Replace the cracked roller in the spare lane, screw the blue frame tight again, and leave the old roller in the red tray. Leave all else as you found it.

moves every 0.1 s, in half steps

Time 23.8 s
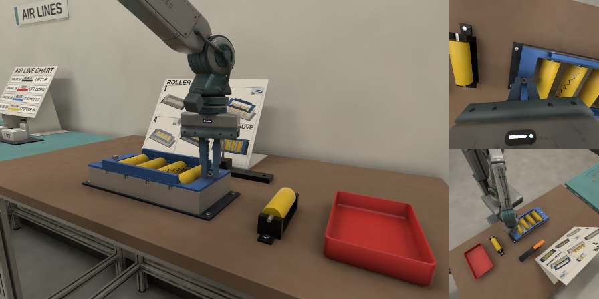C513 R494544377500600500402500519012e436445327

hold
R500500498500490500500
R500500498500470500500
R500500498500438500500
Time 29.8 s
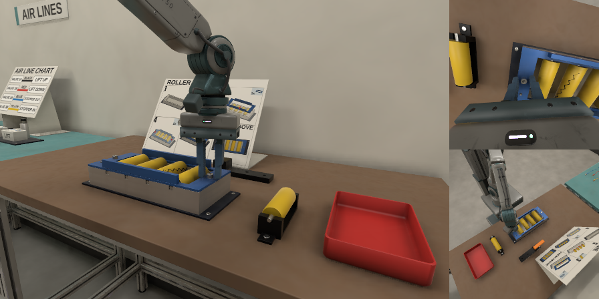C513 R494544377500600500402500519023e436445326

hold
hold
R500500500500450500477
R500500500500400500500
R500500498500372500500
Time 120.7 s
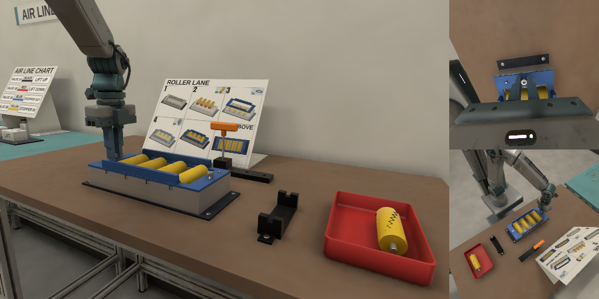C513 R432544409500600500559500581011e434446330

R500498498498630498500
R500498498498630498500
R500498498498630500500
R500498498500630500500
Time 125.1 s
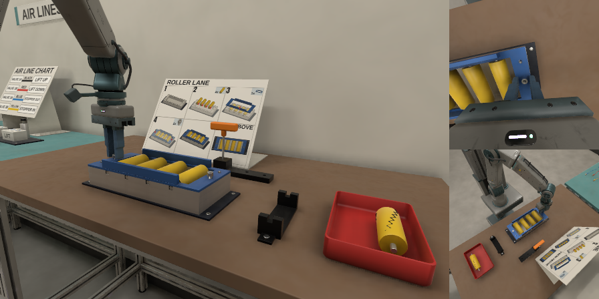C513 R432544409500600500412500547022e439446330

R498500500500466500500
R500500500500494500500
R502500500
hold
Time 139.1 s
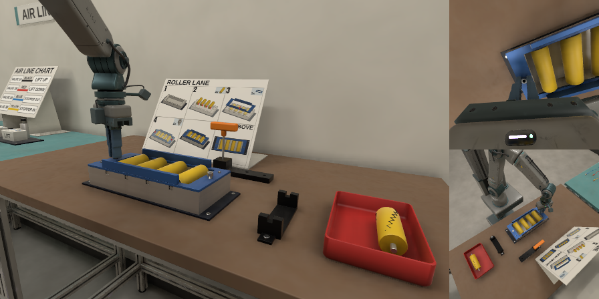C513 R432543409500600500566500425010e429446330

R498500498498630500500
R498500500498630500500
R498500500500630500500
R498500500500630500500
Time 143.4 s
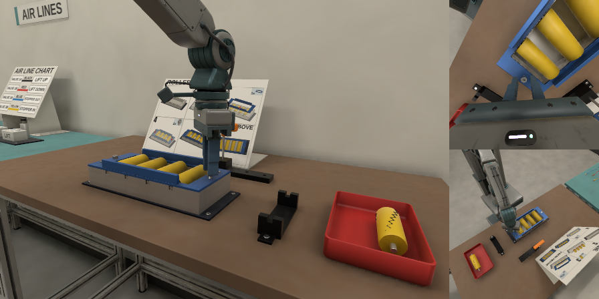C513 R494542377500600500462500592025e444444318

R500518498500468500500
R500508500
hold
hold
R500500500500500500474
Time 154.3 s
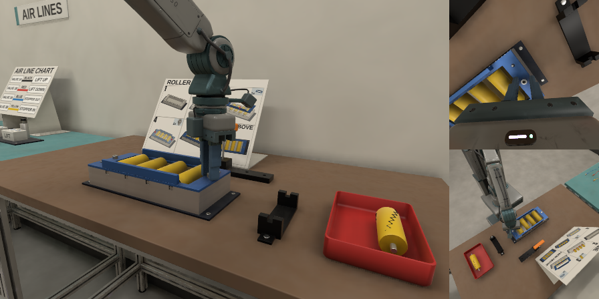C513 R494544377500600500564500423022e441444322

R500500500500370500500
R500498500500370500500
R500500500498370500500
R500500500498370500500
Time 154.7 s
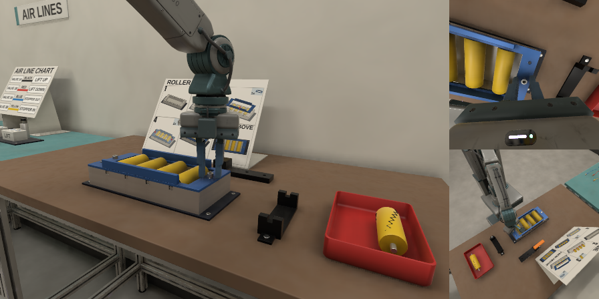C513 R494544377501600500600499502022e442444320

R500500500500370500500
R500498500500370502500
R500498500500370500500
R500500500500370500500
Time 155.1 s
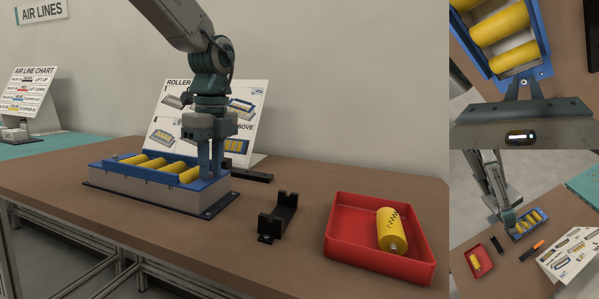C513 R494544377500600500561500579022e443444320

R500500498500370500500
R502500498500370500500
R502500500500370500500
R500500500500378500500
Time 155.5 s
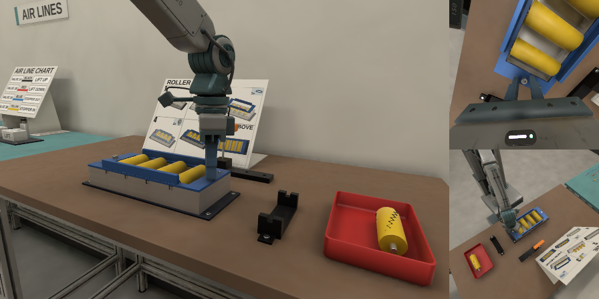C513 R494544377500600500477500597022e444444319

R500500500500420500500
R500500500500466500500
hold
hold
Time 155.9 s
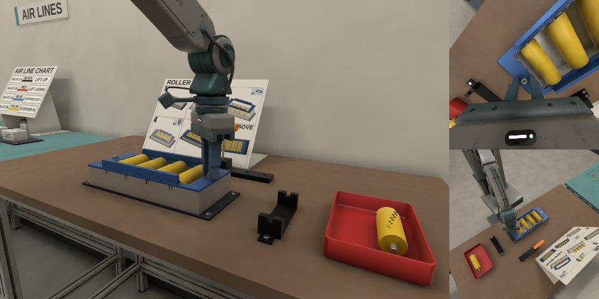C513 R494544377500600500453500588022e445444318

R500500500500550500477
R500500500500600500500
R498500500500628500500
R500500500500630500500
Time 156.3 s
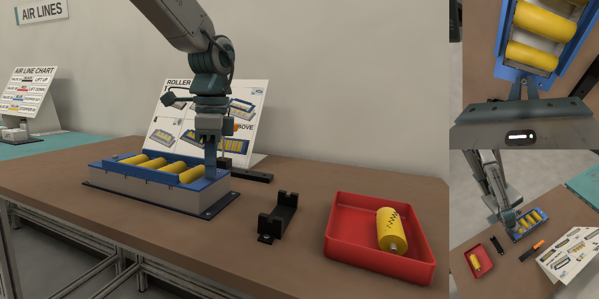C513 R494544377500600500516500599011e444444319

R500500500500630500500
R500500500500630500500
R500500502500630500500
R500500502500630500500
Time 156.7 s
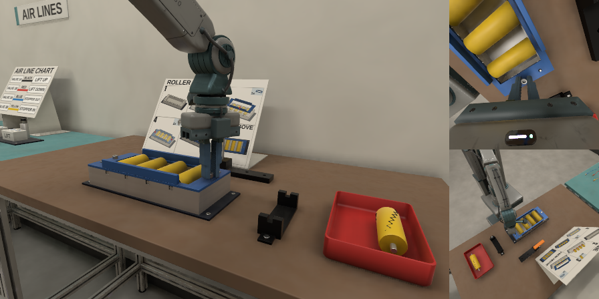C513 R494544377500600500587500549011e443444320

R500500502500630500500
R500500502500630498500
R500500502500630498500
R500500502500630498500
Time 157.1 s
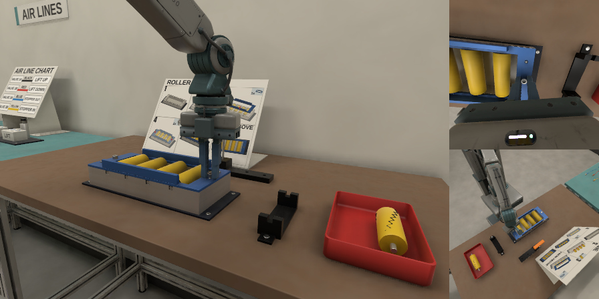C513 R494544377500600500593500463011e442444321

R500500502500630500500e489500511
R500500502500630500500
R500500502500630498500
R500500502500630498500
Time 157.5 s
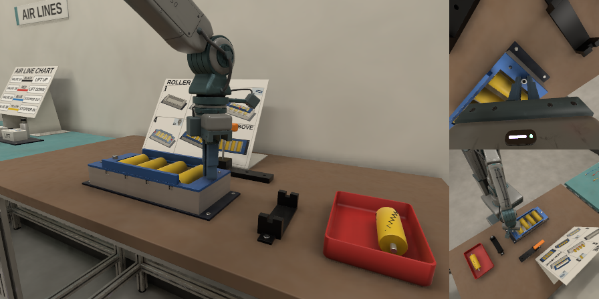C513 R494544377500600499529499404011e440444322

R500500502500630498500
R500500502502630500500
R500500502502630500500
R500500502500630498500
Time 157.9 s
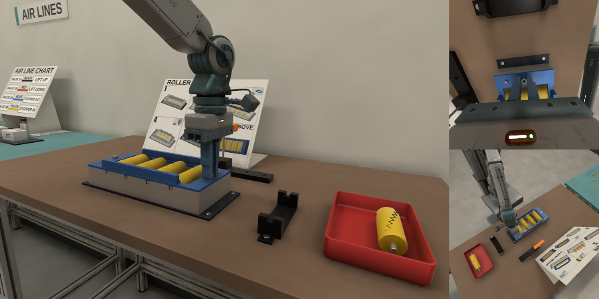C513 R494544377500600500443500418011e439444324

R500500502500630498500
R500500500500630498500
R498500500502630500500
R498500500502622500500
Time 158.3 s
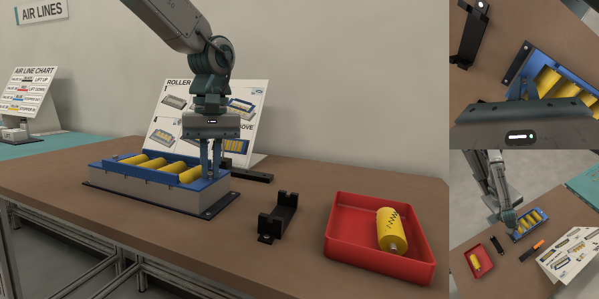C513 R494544377500600500400500493011e437445325

R498500500500582500500
hold
R498500500500506500500
hold
hold
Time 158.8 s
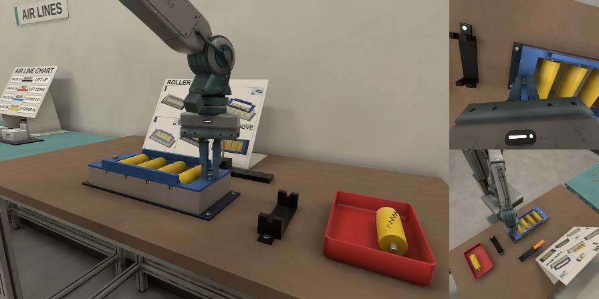C513 R494544377500600500402500518011e436445326

R498500500500450500514
R498500500500400500511
R500500500500370500500
R502500500500368500500
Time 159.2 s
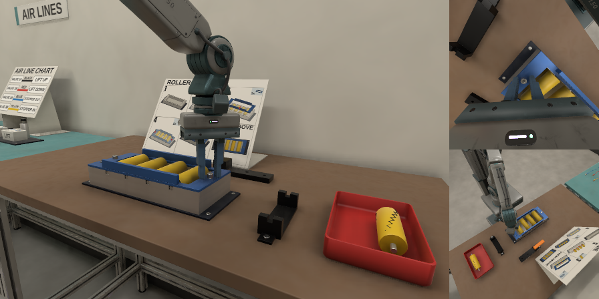C513 R494544377500600500411500455022e437444325

R500500500500370502500
R500500500498370502500
R500500498498370500500
R500500500500370500500
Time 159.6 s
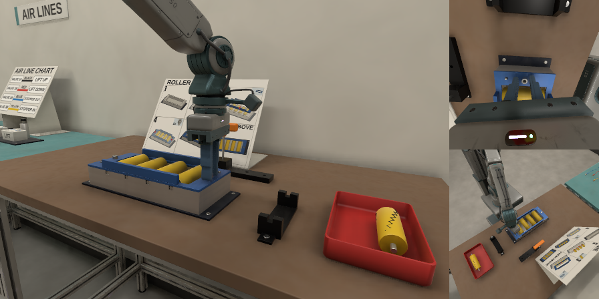C513 R494544377500600500480500402022e439444323

R500498498500370500500
R502498500500370500500
R500500500500370500500
R500500500500370502500
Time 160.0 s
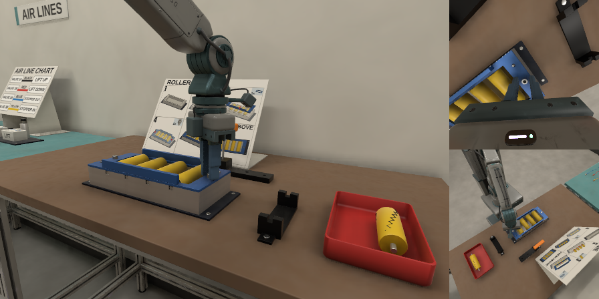C513 R494544377501600500564500423022e441444322

R500500500500370502500
R502500500500370500500
R500500500500370500500
R500498498500370500500
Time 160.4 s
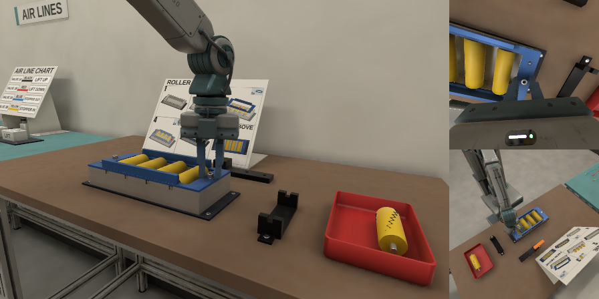C513 R494544377500600500600500502022e442444321

R500498498500370500500
R500500500500370500500
R500500500500370500500
R502500500500370500500
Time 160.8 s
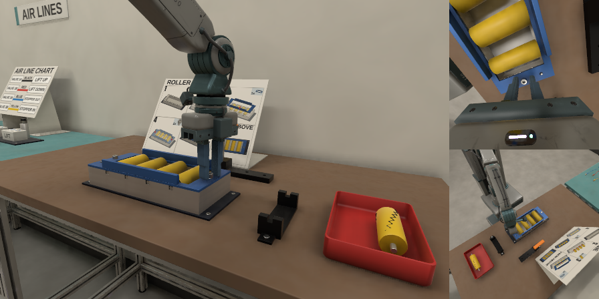C513 R494544377500600500561500579022e443444320

R502500498500370500500
R500500500500370500500
R500500500500370500500
R500498500500378500500
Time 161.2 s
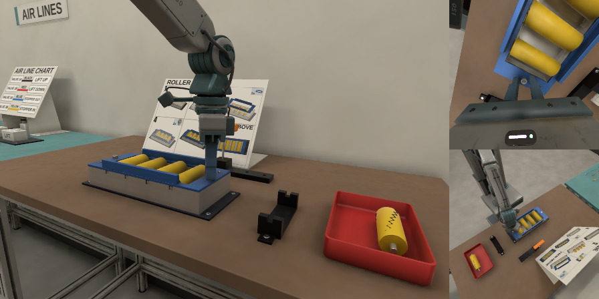C513 R494544377500600500477500597022e444444319

R500500500500420500500
R500500500500466500500
hold
hold
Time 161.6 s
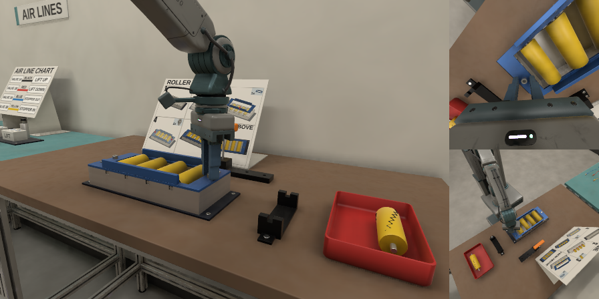C513 R494544377500600500453500588022e445444318

R500500500500550500477
R500500500500600500500
R500500500500628500500
R500500500500630500500
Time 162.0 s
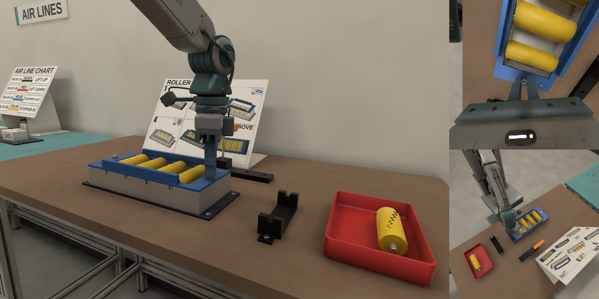C513 R494544377500600500516500599012e444444319

R500500500500630500500
R500500500500630500500
R500500502500630500500
R500500502500630500500
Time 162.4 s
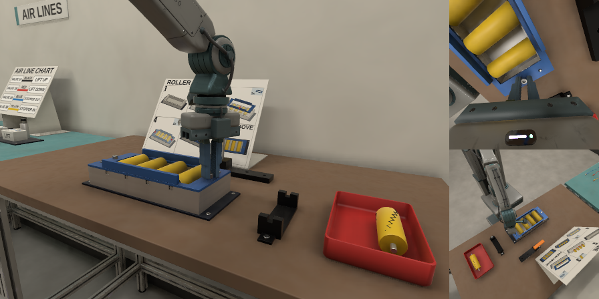C513 R494544377500600500587500549012e443444320

R500500502500630500500
R500500502500630500500
R500500502500630498500
R500500502500630498500
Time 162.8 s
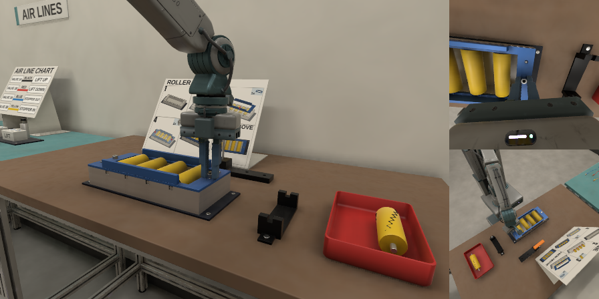C513 R494544377500600500593500462012e442444321

R500500502500630500500
R500500502500630500500e489502511
R500500502500630500500
R500500502500630498500
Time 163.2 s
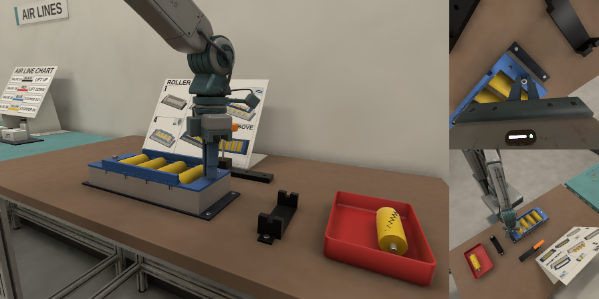C513 R494544377500600500529500404012e440444322

R500500502500630498500
R500500502500630498500
R500500502502630500500
R500500502502630500500
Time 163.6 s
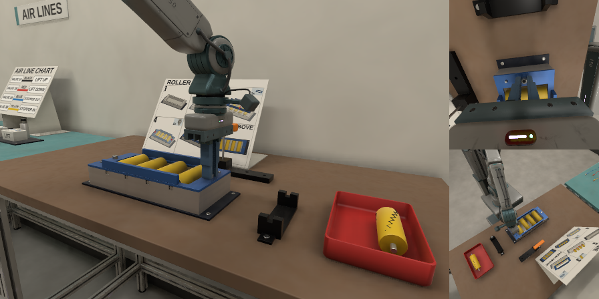C513 R494544377500600500443500418012e439444324

R500500502500630500500
R500500502500630498500
R500500502500632498500
R498500502502622498500
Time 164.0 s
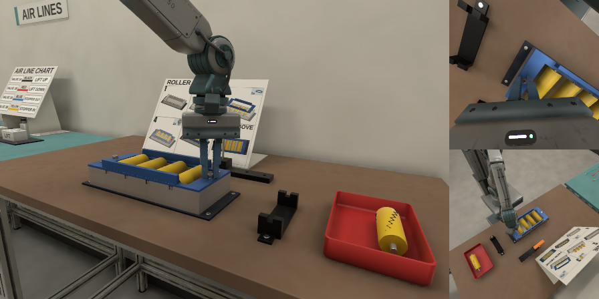C513 R494544377500600499400500493011e437445325

R498500502502580500500
R498500502500534500500
hold
hold
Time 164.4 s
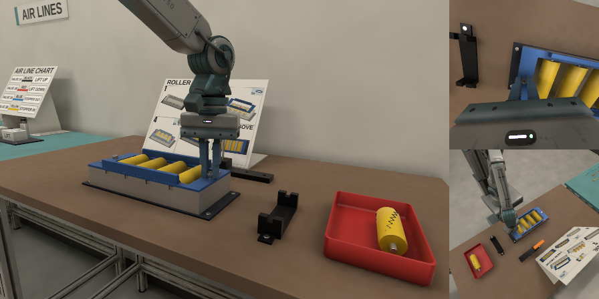C513 R494544377500600499402500519011e436445326

R500500500500500500500
hold
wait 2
R498500500502448500515
R498500502502398500511
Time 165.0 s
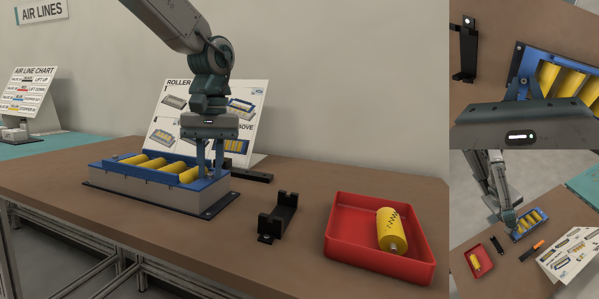C513 R494544378500600500400500497026e437445326

R500500500500370500500
R500498500498370500500
R500498500498370502500
R500500498500370502500
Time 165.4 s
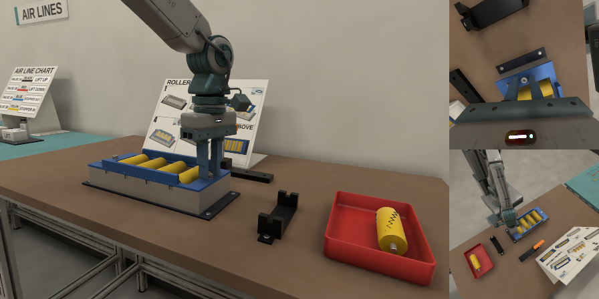C513 R494544378500600500440500420022e438444324

R502502498500370502500
R500500498500370500500
R500498500500370500500
R500500500500370500500
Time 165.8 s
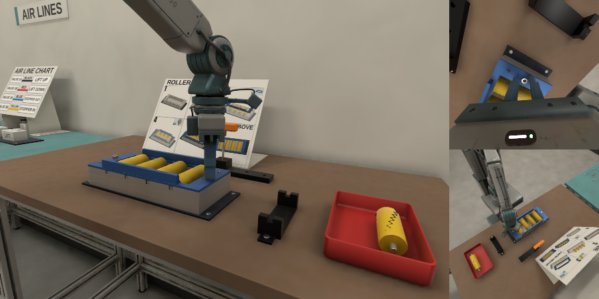C513 R494544377500600500524500403022e440444322

R502500500500370500500
R500500500500370500500
R500498500500370502500
R500500500500370502500
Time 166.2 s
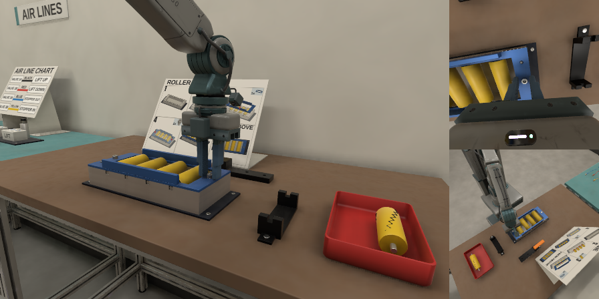C513 R494544377500600500591500458022e441444321

R502500500500370500500
R500500498500370500500
R500498498500370500500
R500500500500370500500
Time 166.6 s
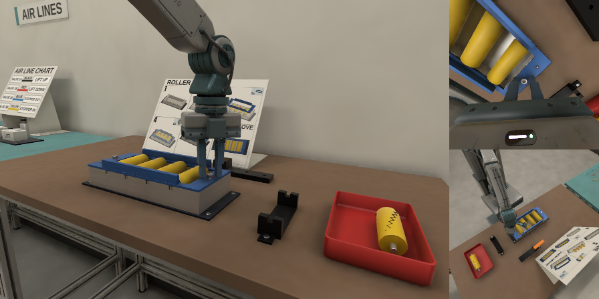C513 R494544377500600500589500545022e443444320

R500500500500370500500
R500500500500370500500
R502500500500370500500
R502500500500370500500
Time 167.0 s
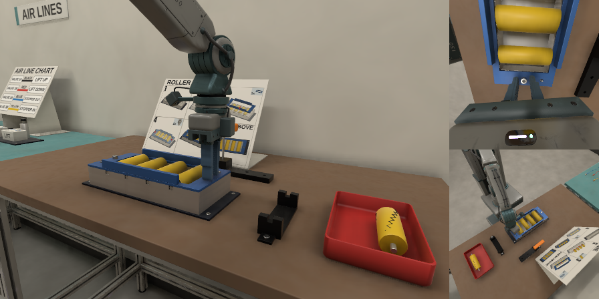C513 R494544377500600500521500598022e444444319

R500500500500370500500
R500498498502378500500
R500498498502420500500
R500500498500466500500
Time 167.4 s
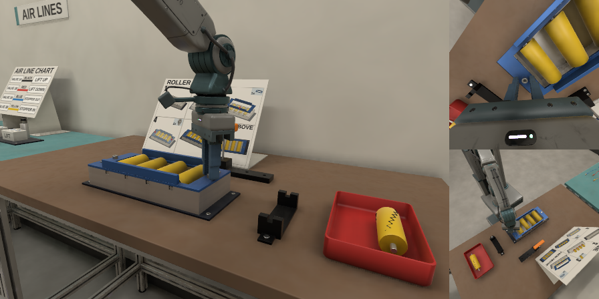C513 R494544377500600500454500589022e445444318

hold
hold
hold
R500500500500550500478
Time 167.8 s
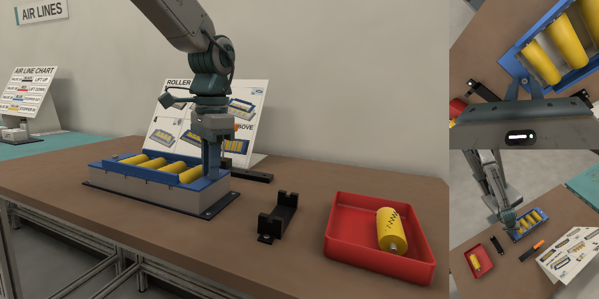C513 R494544377500600500454500589022e445444318

R500500502500600500500
R500500502500628500500
R500500500500630500500
R500500500500630500500
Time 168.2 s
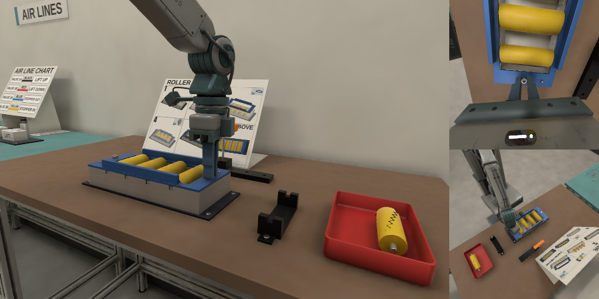C513 R494544377500600500538500593011e444444319

R500500500500630500500
R500500500500630500500
R500500500500630500500
R500500502500632500500
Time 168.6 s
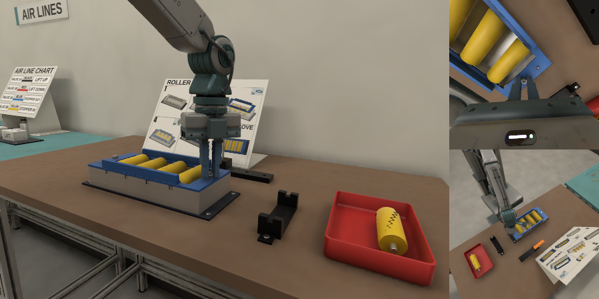C513 R494544377500600500596500529012e443444320

R500500502500632500500
R500500502500630500500
R500500502500630500500
R500500502500630500500
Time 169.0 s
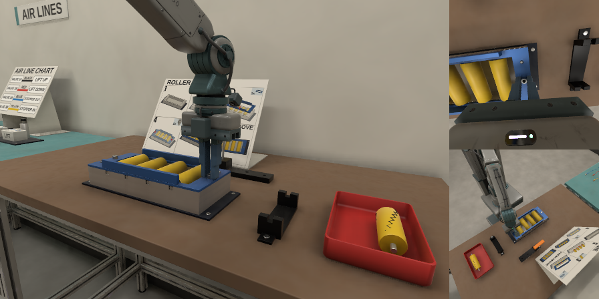C513 R494544377500600500582500442012e442444321

R500500502500630500500
R500500502500630500500
R500500502500630500500
R500500502500630500500
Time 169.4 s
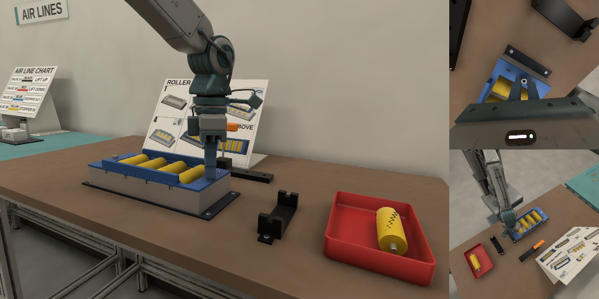C513 R494544377500600500506500400011e441444322

R500500502500630498500e487502511
R500500502500630498500
R500500502500630500500
R500500502500630500500
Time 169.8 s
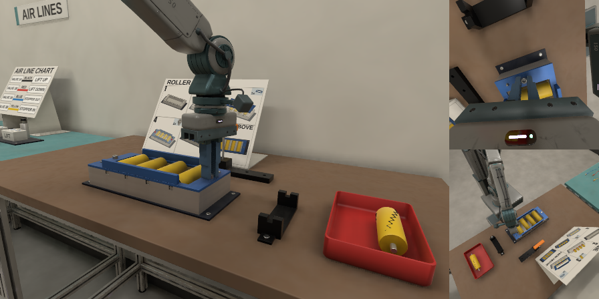C513 R494544377500600500426500432011e438445324

R500500500500630500500
R500500500500474500500
hold
hold
